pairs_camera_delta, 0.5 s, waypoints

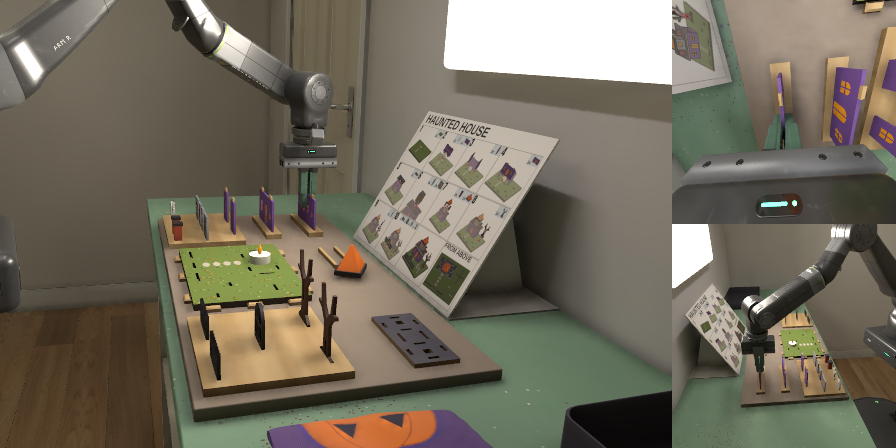R -61 -48 1296, -4 96 26, -95 4 -31, 4. Base. Camera 366, 4 -96 -26

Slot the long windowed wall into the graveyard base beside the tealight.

position x=+0 y=-26 z=-11 rotation rx=+0.0 ry=+0.0 rz=+0.1 grip=-4
